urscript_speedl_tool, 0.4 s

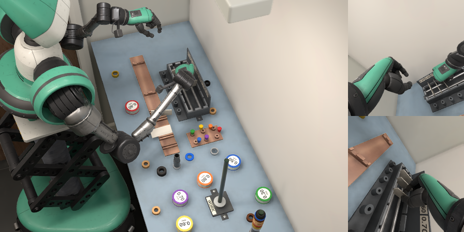R 50 1480 1269, 29 93 20, -25 -13 96, 0, tips 15 38 124, 16 57 126, 6 45 63, -10 42 56, -22 42 51. L -75 1253 1326, 43 89 12, -85 45 -27, 7, tips 15 -31 125, 15 -63 126, 6 -43 74, -10 -40 66, -21 -39 60. Base. Camera 1540, 0 80 60, 100 0 0

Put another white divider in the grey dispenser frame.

speedl(in_tool([0.075, -0.055, -0.090, 0.06, -0.02, 0.14]), a=5) # right
rq_move(243) # right
set_thumb([0.000, -0.006, 0.000]) # right
set_index([0.000, 0.005, 0.000]) # right
set_middle([0.000, -0.006, 0.020]) # right
set_ring([0.001, -0.003, 0.014]) # right
set_little([0.001, -0.005, 0.011]) # right
speedl(in_tool([0.000, 0.000, 0.000, 0.00, 0.00, 0.00]), a=5) # left
rq_move(236) # left
set_thumb([0.000, 0.000, 0.000]) # left
set_index([0.000, 0.000, 0.000]) # left
set_middle([0.000, 0.000, 0.000]) # left
set_ring([0.000, 0.000, 0.000]) # left
set_little([0.000, 0.000, 0.000]) # left
set_base([0.000, 0.000, 0.000])
